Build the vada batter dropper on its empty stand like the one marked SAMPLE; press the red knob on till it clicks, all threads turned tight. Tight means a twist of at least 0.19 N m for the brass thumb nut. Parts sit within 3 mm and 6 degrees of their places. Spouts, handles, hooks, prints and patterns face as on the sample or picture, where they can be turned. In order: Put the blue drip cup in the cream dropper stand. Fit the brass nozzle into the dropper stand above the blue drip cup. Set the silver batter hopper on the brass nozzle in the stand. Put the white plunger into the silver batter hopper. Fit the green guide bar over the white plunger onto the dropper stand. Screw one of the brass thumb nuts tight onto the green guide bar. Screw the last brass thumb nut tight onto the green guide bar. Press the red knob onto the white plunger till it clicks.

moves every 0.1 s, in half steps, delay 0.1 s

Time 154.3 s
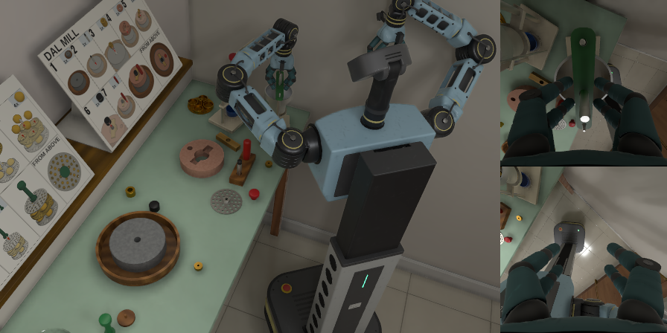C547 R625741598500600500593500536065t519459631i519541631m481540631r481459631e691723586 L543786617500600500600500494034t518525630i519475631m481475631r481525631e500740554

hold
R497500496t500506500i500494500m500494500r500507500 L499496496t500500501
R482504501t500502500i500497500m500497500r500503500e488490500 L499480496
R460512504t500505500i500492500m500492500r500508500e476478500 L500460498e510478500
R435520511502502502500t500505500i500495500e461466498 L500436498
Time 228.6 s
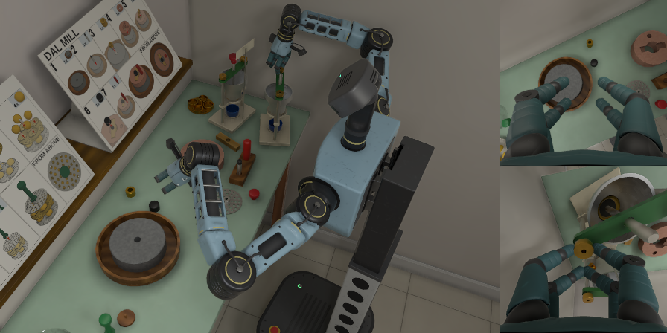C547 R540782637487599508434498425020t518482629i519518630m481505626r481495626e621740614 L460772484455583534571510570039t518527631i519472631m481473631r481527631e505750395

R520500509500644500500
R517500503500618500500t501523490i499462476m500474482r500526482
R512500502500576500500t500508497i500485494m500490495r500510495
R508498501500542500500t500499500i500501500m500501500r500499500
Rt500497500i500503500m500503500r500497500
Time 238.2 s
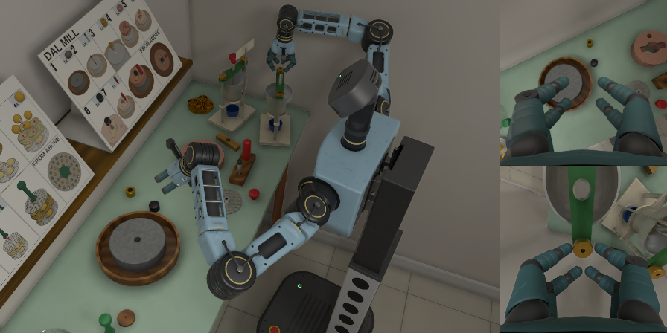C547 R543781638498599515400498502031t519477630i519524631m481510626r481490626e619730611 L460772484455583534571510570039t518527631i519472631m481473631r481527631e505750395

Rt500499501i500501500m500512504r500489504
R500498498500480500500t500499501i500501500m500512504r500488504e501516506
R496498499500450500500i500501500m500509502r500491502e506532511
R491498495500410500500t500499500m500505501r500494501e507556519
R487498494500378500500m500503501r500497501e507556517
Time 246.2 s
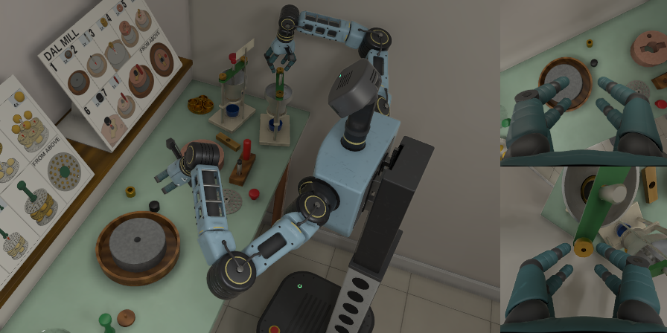C547 R541781638491599512412498452035t519475631i519525631m481525631r481475631e620740614 L460772484455583534571510570039t518527631i519472631m481473631r481527631e505750395

R487498484500344500500e502502500
R491498479500338502500
R494498477500336502500
R498498476500336502500
R504498477502336502500
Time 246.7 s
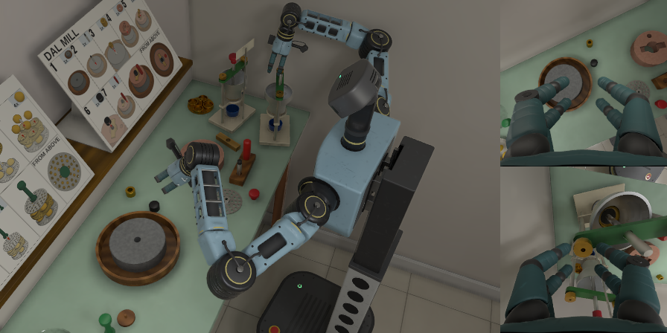C547 R539781634485599497500497400035t519475631i519525631m481525631r481475631e620741614 L460771484455583534571510570039t518527631i519472631m481473631r481527631e505750395

R509498478502336502500
R513498480500334502500e478494502
R517498481500334500500e476490500
R520498485500334500500e474488500
R523500490500336500500e476492500
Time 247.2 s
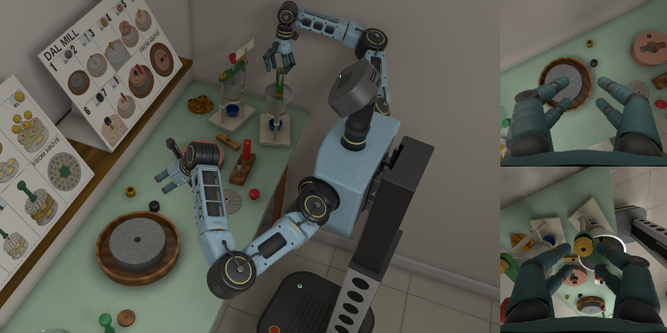C547 R542781630495599485589498455035t519475631i519525631m481525631r481475631e616740615 L460771484455583534571510570039t518527631i519472631m481473631r481527631e505750395

R523500494500336500500e478494500
R524500500500336500500e480494499
R523498504500334500500
R522498509500334500500
R518498513500334500500
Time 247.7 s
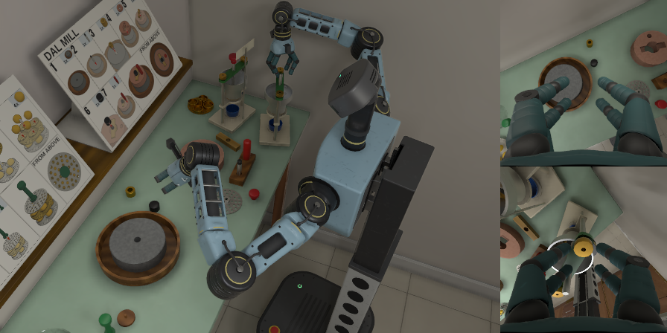C547 R546781630510599488586498550035t519475631i519525631m481525631r481475631e613740615 L460772484455583534571510570039t518527631i519472631m481473631r481527631e505750395

R515498516500336500500
R509498519500336500500e502500500
R505500519500336500500e508498499
R501500520500336500500
R497500519502334500500
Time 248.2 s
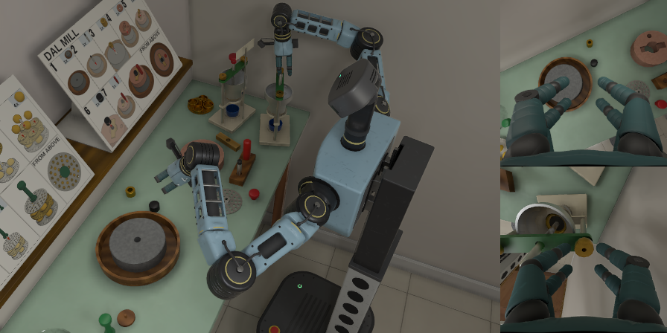C547 R548781635515599504483498599035t519475631i519525631m481525631r481475631e613740615 L460772484455583534571510570039t518527631i519472631m481473631r481527631e505750395

R493500517502336500500
R490500514502350500500
R490500512502374500500t500503500i500497500m500497500r500503500
R491498508500412500500t500510500i500490500m500491500r500510500
R496500503500448500500t500511497i500483495m500483495r500517495
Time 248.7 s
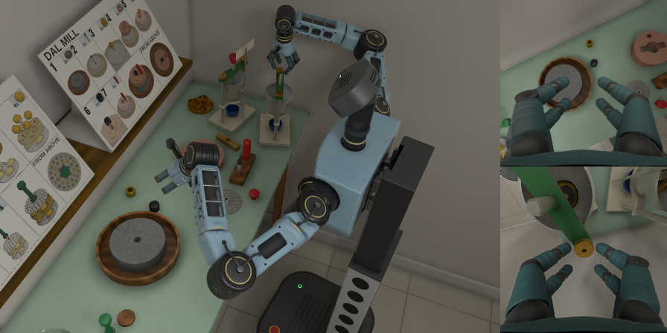C547 R546781638505599515410498544029t519478631i519523631m481522631r481477631e617742615 L460771484455583534571510570039t518527631i519472631m481473631r481527631e505750395

Rt500506500i500495500m500494500r500506500
Rt500502499i500497499m500497499r500503499
R502500498t500516495i500477491m500483493r500517493
Rt500528486i500460476m500466478r500534478
Rt500534479i500452464m500460468r500540468
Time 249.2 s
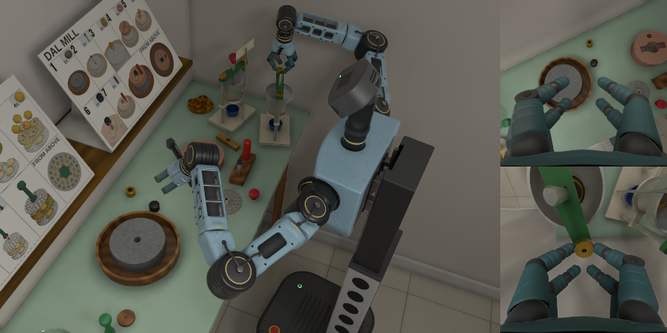C547 R545782638503599515406498535021t519483631i519519631m481505627r481495627e617743615 L460771484455583534571510570039t518527631i519472631m481473631r481527631e505750395

Rt500532481i500454466m500469475r500531475
R500498498500502500500t500531482r500531476
R502498498500520500500t500531482i500453466
R505498495500548500500e492490499
R509498490500586500500
R512498486500618500500
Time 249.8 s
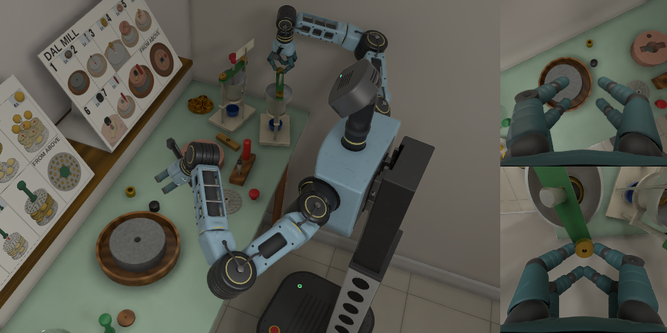C547 R546782638505599514412498547020t519483630i519519631m481505626r481495626e616742615 L460771484455583534571510570039t518527631i519472631m481473631r481527631e505749395

R511500482500640500500
R509500480500652500500e479486497
R505498479500656498500t500530483i500454467m500470476r500530476
R502498477498658498500
R496498478498658500500
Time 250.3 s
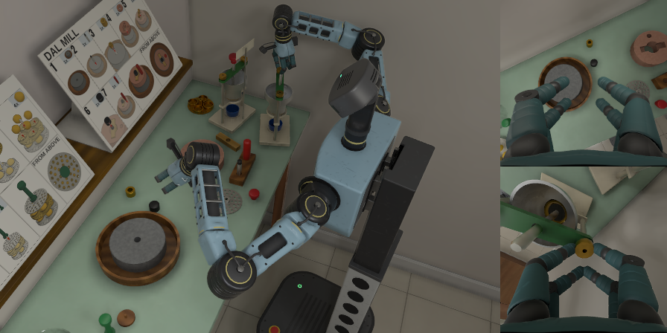C547 R548782635515599505485498599020t519484630i519519631m481505626r481495626e613740615 L460771484455583534571510570039t518527631i519472631m481473631r481527631e505750395

R493498479500658500500
R489498482500658500500e496496499
R485498484500658500500e498498500
R484498486498656500500e504496499
R482498491498656500500
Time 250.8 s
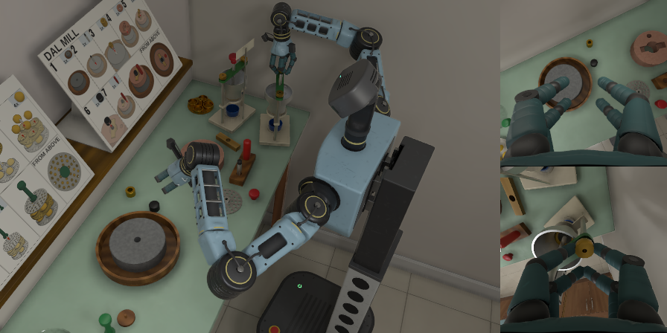C547 R546782631511599490578497562020t519484630i519519631m481505626r481495626e612740615 L460771484455583534571510570039t518527631i519472631m481473631r481527631e505750395

R481498495498656500500
R480498499498656500500
R481498505500656500500
R483498507500656500500e522502498
R486498512500656502500e524500498
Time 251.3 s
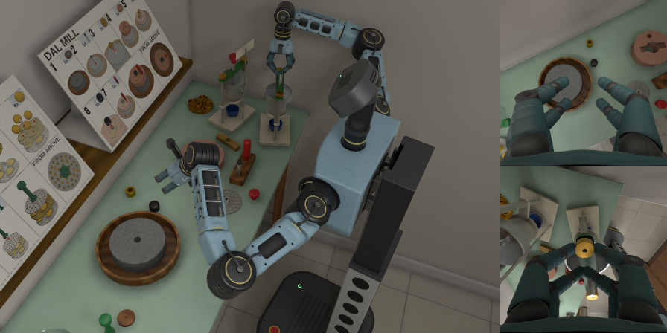C547 R542782630498599485596497473020t519484630i519519631m481505626r481495626e615741615 L460771484455583534571510570039t518527631i519472631m481473631r481527631e505750395

R488498514500658502500
R493498517500656502500
R497498519498656502500
R501498518498656500500
R505498517500656500500e508498499
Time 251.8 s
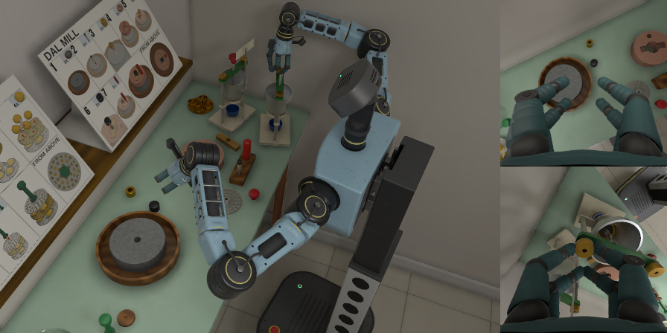C547 R539782634486599494525498403020t519484630i519519631m481505626r481495626e619741615 L460771484455583534571510570039t518527631i519472631m481473631r481527631e505750395

R509498517500658500500e506492497
R512498514500656500500e500490498
R516498512500656502500e496490499
R518498509500656500500e493486497
R517498505500642500500
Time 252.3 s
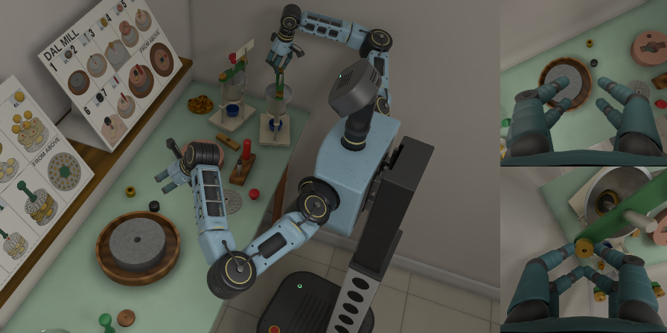C547 R541782638489599510422498438020t519483630i519519631m481505626r481495626e621740614 L460771484455583534571510570039t518527631i519472631m481473631r481527631e505750395

R514498502500622500500t499527486i500457471m500472480r500528480e487478496
R512498498500586500500t500513495i500478491m500486492r500514492e493472493
Rt500499500i500501500m500501500r500499500
R504496499t501498500i500503500m500502500r500497500
R502498500500508500500t500496500i500505500m500504500r500496500
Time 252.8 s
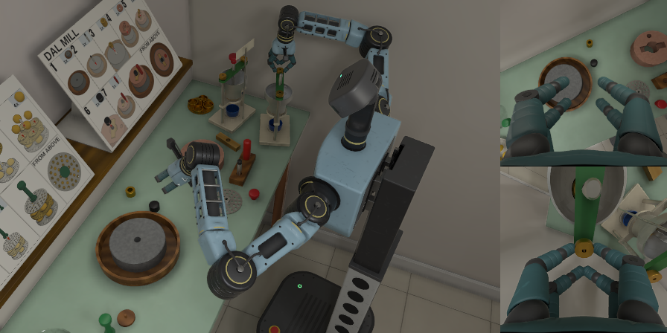C547 R544782638497599515400498497022t519482631i519520631m481506627r481494627e619737613 L460771484455583534571510570039t518527631i519472631m481473631r481527631e505750395

Rt500493500i500507500m500512502r500488502
R502498498t500493500i500505500m500514503r500486503
Rt500496500i500502500m500514503r500487503
Rt500499500m500509502r500491502
Ri500499500m500506502r500494502
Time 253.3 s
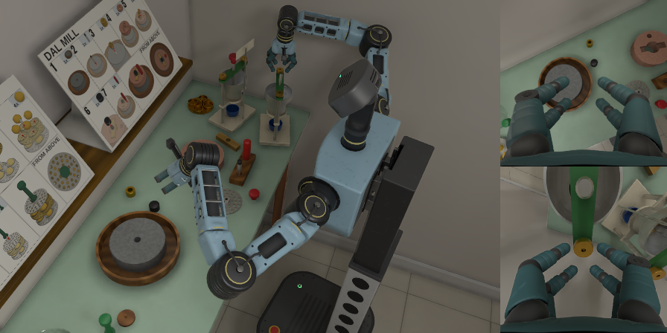C547 R544782639498599515400498501037t519474631i519526631m481519629r481481629e619736613 L460772484455583534571510570039t518527631i519472631m481473631r481527631e505750395

R500498498500478500500t500501500
R495498497500450500500e505514503
R489498496500410500500
R487498492500376500500
R484496490502354502500
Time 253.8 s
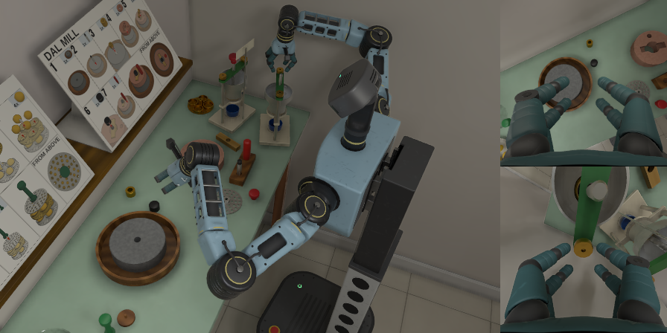C547 R542781638494599514404498472035t519475631i519526631m481525631r481475631e620739614 L460772484455583534571510570039t518527631i519472631m481473631r481527631e505750395

R486496486502342502500
R489498482502338502500
R493498479500336500500e494502501
R496498476500336500500e488500502
R500498476500334500500e484494501
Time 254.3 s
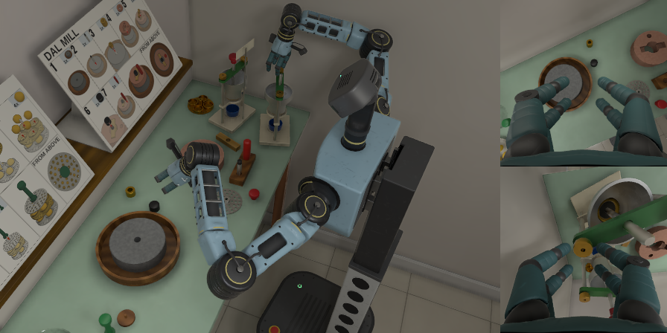C547 R540781636485599503466498406035t519475631i519526631m481525631r481475631e621741614 L460771484455583534571510570039t518527631i519472631m481473631r481527631e505750395

R506498477500334502500e484494501
R511500478500334502500
R515498481500336502500
R518498485500336502500
R522500488500336500500
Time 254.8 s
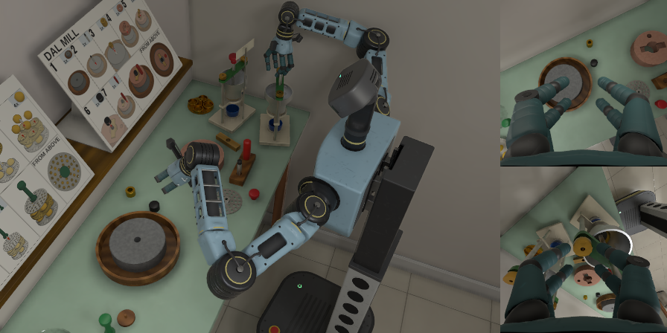C547 R540781631491599488569498428035t519475631i519526631m481525631r481475631e618740614 L460772484455583534571510570039t518527631i519472631m481473631r481527631e505750395

R523500492500334500500e475486498
R524500496500334500500
R525500502500334500500
R521498507500334500500
R520498511500334500500
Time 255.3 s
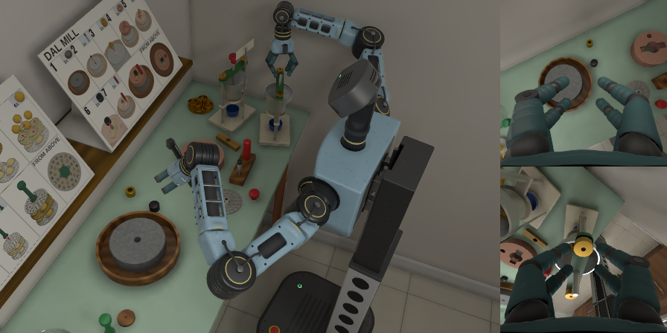C547 R545781630508599487592498540035t519475631i519526631m481525631r481475631e613739614 L460772484455583534571510570039t518527631i519472631m481473631r481527631e505750395

R517500516500336500500e494496499
R513500518500336500500e500498500
R507500519500336500500e504498499
R503500520500334500500e508502501
R499500520502334500500e514504500
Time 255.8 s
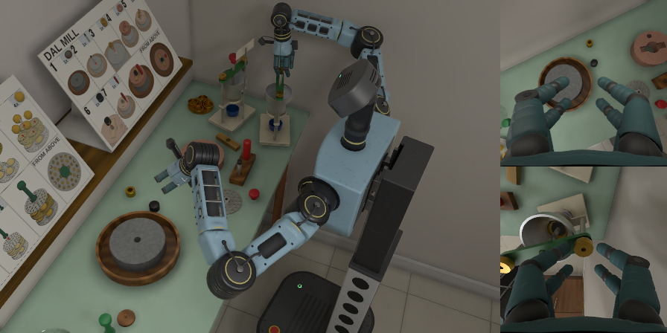C547 R548781634515599501506498600035t519475631i519526631m481525631r481475631e613739614 L460771484455583534571510570039t518527631i519472631m481473631r481527631e505750395

R495500519502336500500
R492500515502350500500
R490498512500374500500t500502501i500497500m500497500r500503500
R493500507500410500500t500511501i500488500m500489500r500511500
Rt500510500i500490500m500491500r500509500
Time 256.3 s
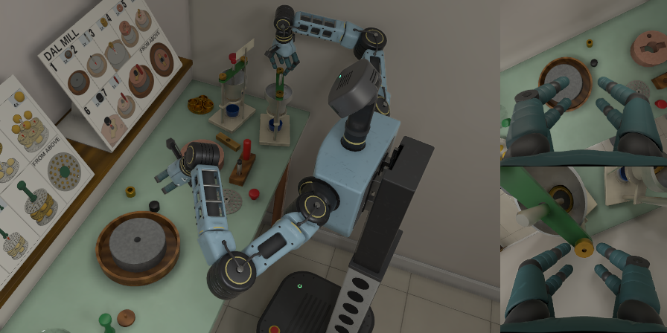C547 R546782638507599514419498559033t519475631i519524631m481524631r481476631e616741615 L460771484455583534571510570039t518527631i519472631m481473631r481527631e505750395

Rt500511496i500483494m500483494r500517494
Rt500521489i500466481m500469482r500531482
Rt499530482i500454467m500460470r500540470
Rt499531482i500454466
Rt500532482i500453465m500468475r500532475
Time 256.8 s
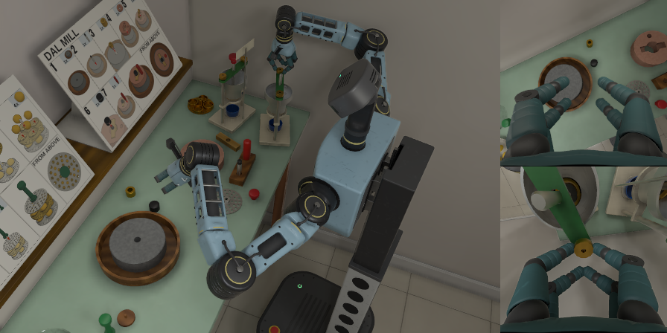C547 R546782638505599514411498546020t519482630i519518631m481505625r481495625e617741615 L460772484455583534571510570039t518527631i519472631m481473631r481527631e505750395

R502498500
hold
R504498497500520500500
R507498495500550500500
R511498490500590500500
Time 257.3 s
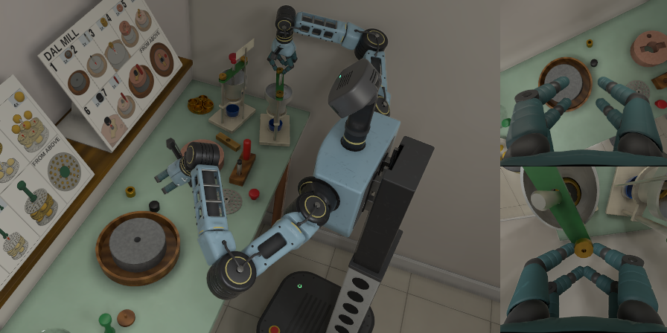C547 R546782638506599514413498550020t519483630i519518631m481505626r481495626e617741615 L460771484455583534571510570039t518527631i519472631m481473631r481527631e505750395

R512498486500622500500e482488499
R511498480500646500500e477484498
R509498478500656500500e481484497
R504498477500662500500
R498498476500664500500
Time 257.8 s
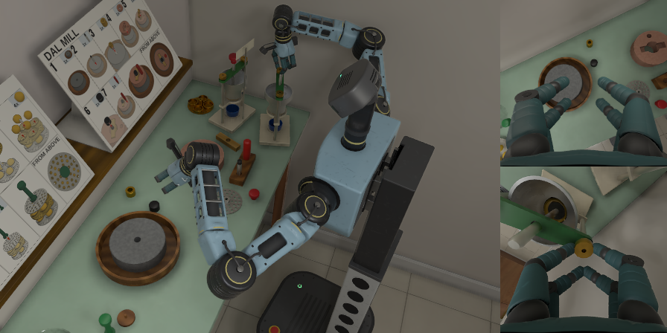C547 R548782635514599505480498598020t519483630i519518631m481505626r481495626e613739614 L460772484455583534571510570039t518527631i519472631m481473631r481527631e505750395

R494498479498664500500
R491498479498664500500
R487498482498664500500e498498500
R484498486500666500500e506496499
R480498491500666500500i500453464m500468474r500532474e510496498
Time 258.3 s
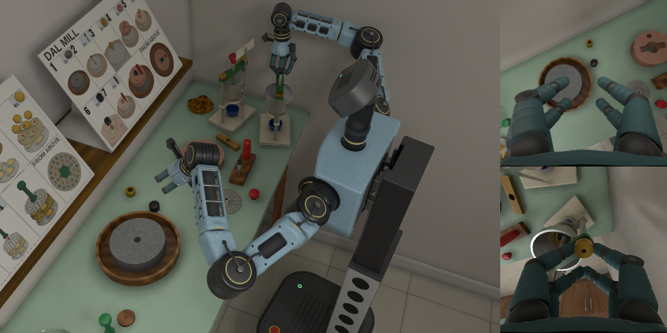C547 R546782631511599489578498562020t519483630i519518631m481505626r481495626e613739615 L460771484455583534571510570039t518527631i519472631m481473631r481527631e505750395

R481498495500666500500e514500500
R480498501498664500500e518504499
R481498505498664500500e520502499
R483498509498664500500
R486498512500664500500
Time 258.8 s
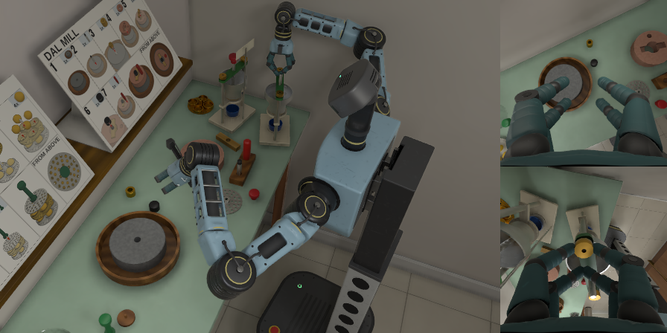C547 R542782630496599485591497458020t519483630i519518631m481505626r481495626e616739614 L460772484455583534571510570039t518527631i519472631m481473631r481527631e505750395

R488498516500664500500
R493498519500664502500
R497498521500664502500e518500497
R503498520500664502500
R507498519500664500500
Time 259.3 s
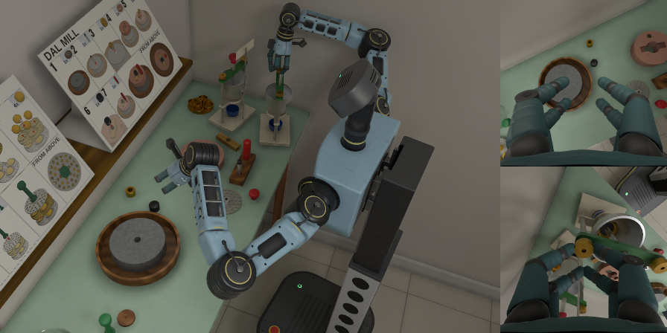C547 R539782634485599497504498400020t519483630i519518631m481505626r481495626e620740614 L460772484455583534571510570039t518527631i519472631m481473631r481527631e505750395

R511498518500666500500
R517498516500666500500
R520498511500664500500
R519498507500648502500
R519498503500626502500t499528485i500456468m500471477r500529477
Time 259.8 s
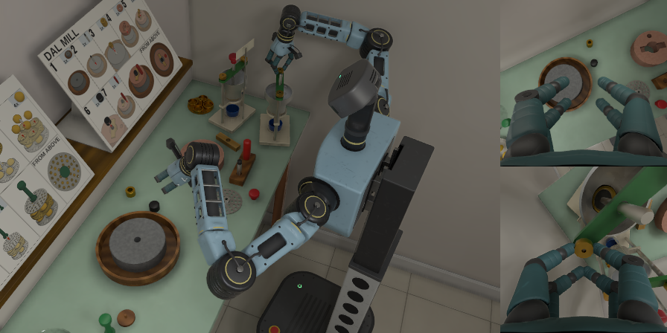C547 R542782638491599512413498451020t519483630i519518631m481505626r481495626e620740614 L460772484455583534571510570039t518527631i519472631m481473631r481527631e505750395

R514498500500590500500t500514495i500477490m500485492r500515492
R508496499500552500500t500499500i500501500m500501500r500499500
Rt501497500i500503500m500503500r500497500
Rt500496500i500504500m500504500r500496500
Rt500494500i500506500m500512502r500488502
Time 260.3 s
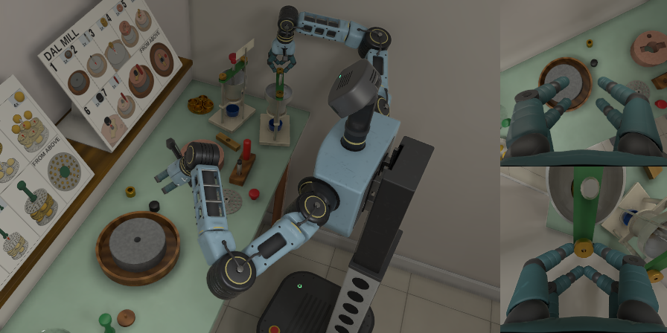C547 R544782639498599515400498498026t519479630i519521631m481507627r481493627e619739614 L460771484455583534571510570039t518527631i519472631m481473631r481527631e505750395

Rt499493500m500514503r500486503
Rt500497501i500503500m500513504r500487504
Rm500509503r500491503
Rm500506502r500494502
R500498498500480500500t500501500
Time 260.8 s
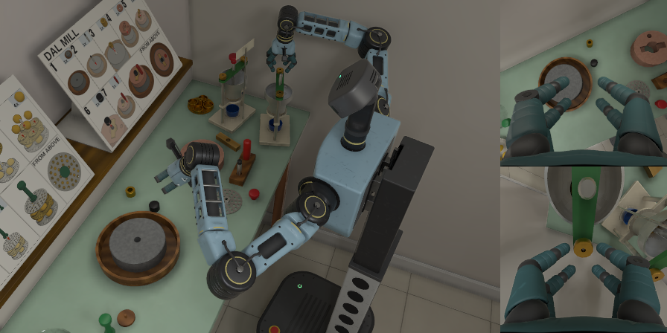C547 R543782639498599515400498498036t519474631i519526631m481521630r481479630e619739614 L460772484455583534571510570039t518527631i519472631m481473631r481527631e505750395

R496498499500452500500
R491498495500414500500
R487496492500380500500
R486496488500358500500e508506501
R486498486500348500500e502506502
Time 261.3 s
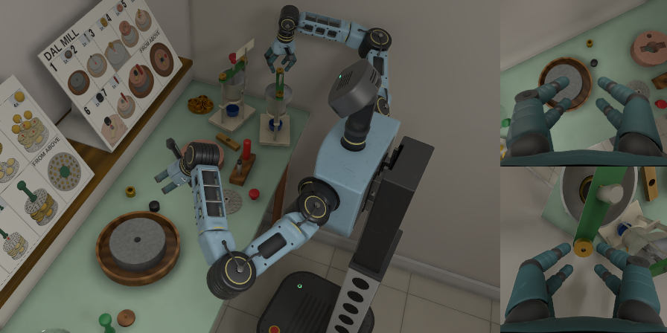C547 R542782638493599513407498463035t519475631i519526631m481524631r481476631e620740614 L460772484455583534571510570039t518527631i519472631m481473631r481527631e505750395

R489498484500342502500e500506502
R493498479500342502500e498502500
R496498478500340502500
R500500478502340502500
R504500477502340502500
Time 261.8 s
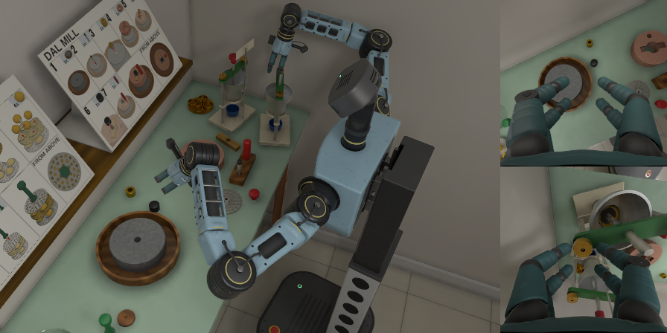C547 R539781634485599498496497400035t519475631i519526631m481525631r481475631e620741614 L460772484455583534571510570039t518527631i519472631m481473631r481527631e505750395

R509500478500340502500
R513498480500340502500
R517498483500340500500e478490500
R520500487500340500500
R523500490500340500500
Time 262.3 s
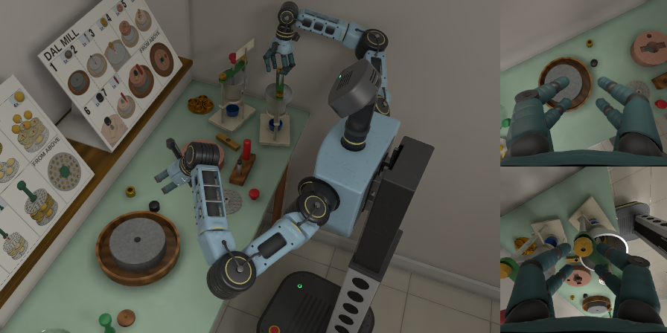C547 R541782630494599486586498449035t519475631i519526631m481525631r481475631e616741615 L460771484455583534571510570039t518527631i519472631m481473631r481527631e505750395

R523500494500340500500
R524500500500340500500
R521498507500342500500e484494499
R520500509500342500500e486496500
R516500514500340500500e490496500
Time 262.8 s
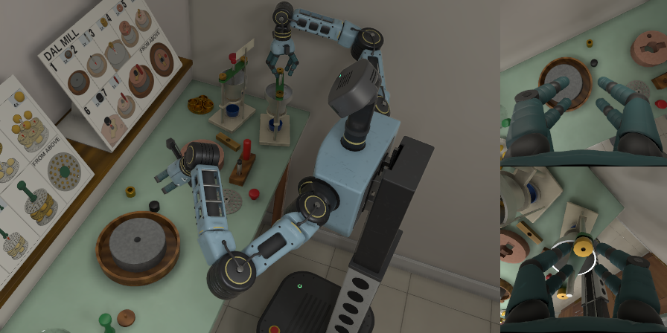C547 R546782630510599488586498550035t519475631i519526631m481525631r481475631e613740615 L460772484455583534571510570039t518527631i519472631m481473631r481527631e505750395

R514502514500340500500e496500501
R511500516500356500500e502500500
R508500515500378500500t500502500i500497500m500497500r500503500e504500499
R506500511500414500500t500510500i500490500m500491500r500509500
R503500506500450500500t500511497i500483495m500483495r500517495
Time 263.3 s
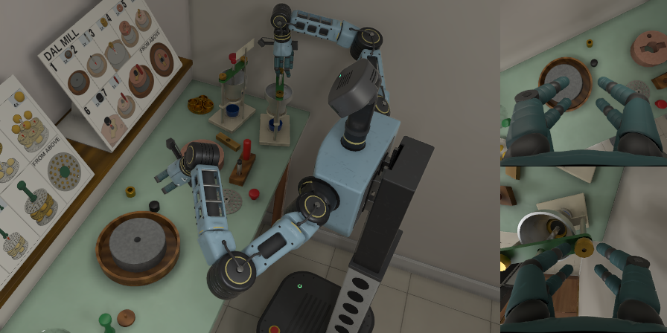C547 R548782634516599501508498600033t519476631i519525631m481524631r481476631e613740615 L460772484455583534571510570039t518527631i519472631m481473631r481527631e505750395

Rt500505500i500495500m500494500r500506500
Rm500497500r500503500
Rt500515495i500477491m500483493r500517493
R502500498t500527486i500460476m500466478r500534478
Rt500533480i500452464m500460467r500540467
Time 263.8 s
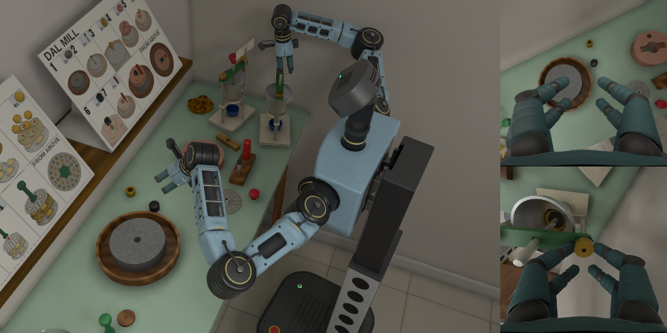C547 R548782634515599503493498600023t519481631i519520631m481512630r481488630e613740615 L460771484455583534571510570039t518527631i519472631m481473631r481527631e505750395

Rt500531482i500454466m500469474r500531474
Rt499532481i500452464m500468473r500532473
R501498496500520500500
R501498492500548500500
R498498486500584500500
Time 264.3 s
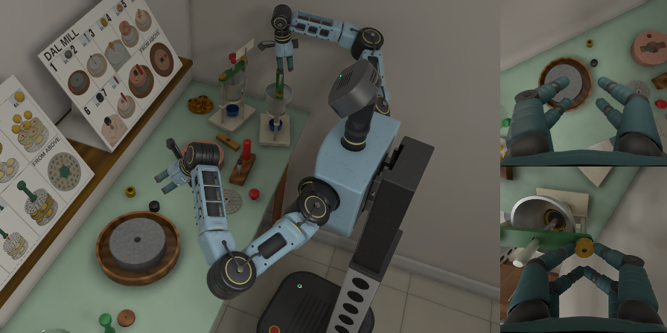C547 R548782634515599503494498600020t518483630i519519631m481505626r481495626e613740615 L460772484455583534571510570039t518527631i519472631m481473631r481527631e505750395

R497498482500616500500
R493498481500638500500
R489498482500648500500e498494498
R485498484500654500500
R482498487498654500500
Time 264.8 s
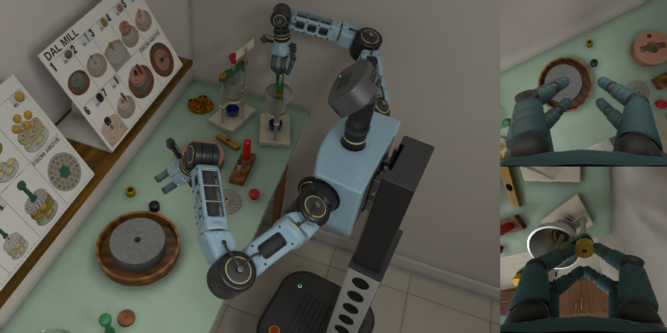C547 R546782631513599491570497571020t518483630i519519631m481505626r481495626e612740615 L460772484455583534571510570039t518527631i519472631m481473631r481527631e505750395

R481498493498656500500
R479498495498656500500
R480498501500656500500e518502499
R481498505500656500500e520500499
R483498509500656500500e522500498
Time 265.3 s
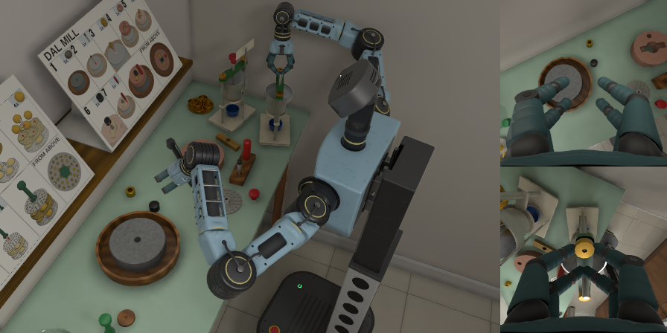C547 R542782630501599484599497486020t518484630i519519631m481505626r481495626e614741615 L460771484455583534571510570039t518527631i519472631m481473631r481527631e505750395

R486498512500654502500e522502498
R488498514500640502500
R492498511500620502500
R495498509500584500500
R497498505500548500500
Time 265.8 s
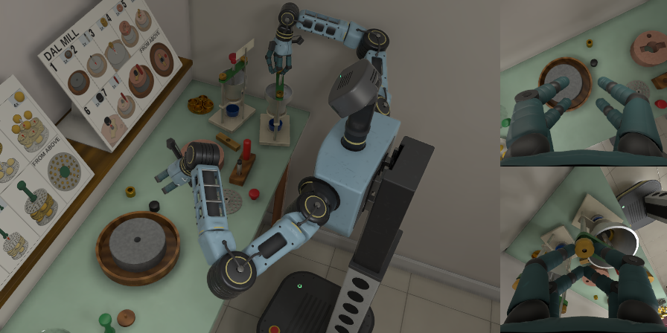C547 R539783633487599492537498407020t518483630i519519631m481505626r481495626e619741614 L460771484455583534571510570039t518527631i519472631m481473631r481527631e505750395

Rt501531482i499452463
Ri499452463
R500498498i499452463
Ri499452463
Ri499452463
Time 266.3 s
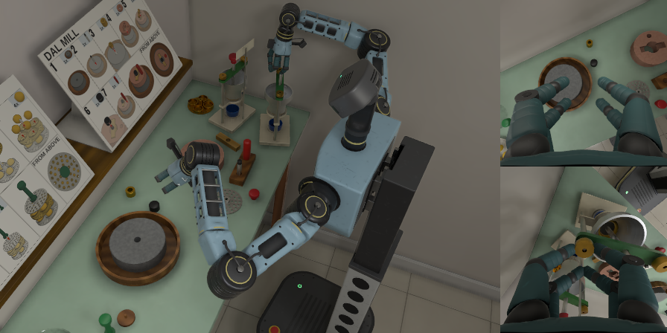C547 R539782634486599494524498403020t518483630i519519631m481505626r481495626e619741614 L460771484455583534571510570039t518527631i519472631m481473631r481527631e505750395

R500498498500508500500i499452463
R500498500500520500500i498452463
R500498502500536500500i498452463
R501498504500548500500i498452463
R501498506500552500500i498452463
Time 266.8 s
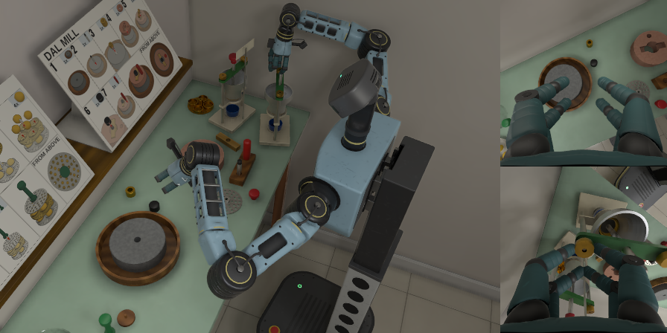C547 R539783634485599496512497401020t518483630i519519631m481505626r481495626e619741614 L460771484455583534571510570039t518527631i519472631m481473631r481527631e505750395

R501498504500548500500i498452463
R500498502500534500500i498452463
Ri498452463
Ri498452463
R500498498502504500500i498452463
